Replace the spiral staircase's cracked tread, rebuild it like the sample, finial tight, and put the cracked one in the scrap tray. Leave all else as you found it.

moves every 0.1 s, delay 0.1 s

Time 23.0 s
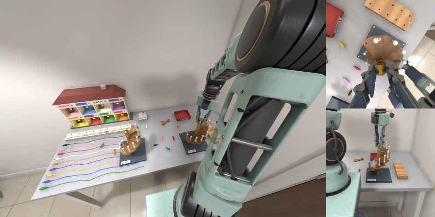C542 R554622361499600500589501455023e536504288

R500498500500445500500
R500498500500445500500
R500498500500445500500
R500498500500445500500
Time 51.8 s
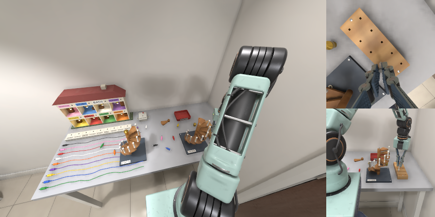C542 R589659371501600504597500475008e555525318

hold
R500502500
hold
R500500500
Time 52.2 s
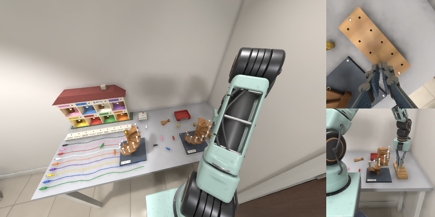C542 R589660371501600504597500475008e555526319

R500499500500500500516
hold
R500500500
hold
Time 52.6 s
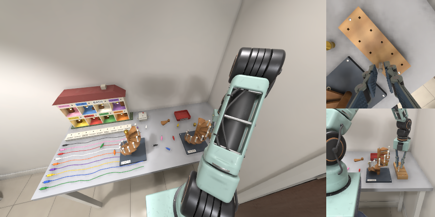C542 R589660371501600504597500475024e555526319

hold
hold
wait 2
R500492500500499500500
R500482500
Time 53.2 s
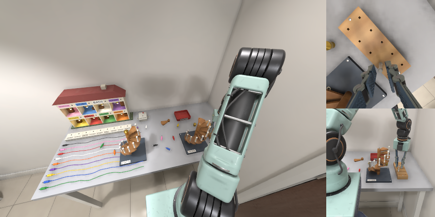C542 R589660371501600504597500475024e555526319

R499469500500497500500
R498461500500495500512
R496454499499494500500
R494452498499493500500
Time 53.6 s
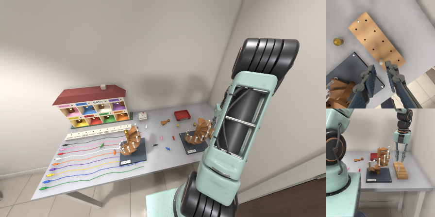C542 R588646371501600504598500480028e552520313

R490451497499493500500
R486452496499493501500
R480454495499493501500
R475458493498493500500
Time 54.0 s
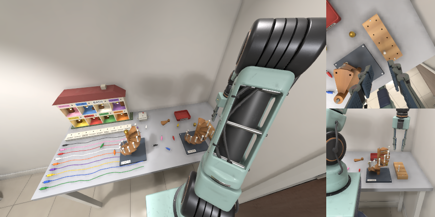C542 R583624370500600503600500491036e546512302

R468464491498493500500
R462473489499493501500
R457488487499493501500
R455503486498493500500
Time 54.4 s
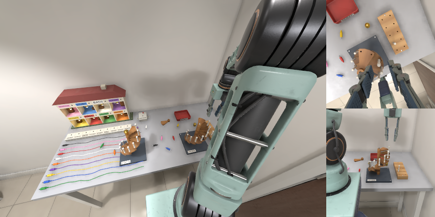C542 R569610365500600502600500502036e538505291

R463518489498494500500
R473526493499495501500
R486525497500496501500
R495519499
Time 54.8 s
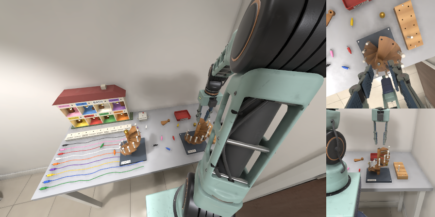C542 R554618361500600500599500510036e533504287

R499511499
hold
hold
hold
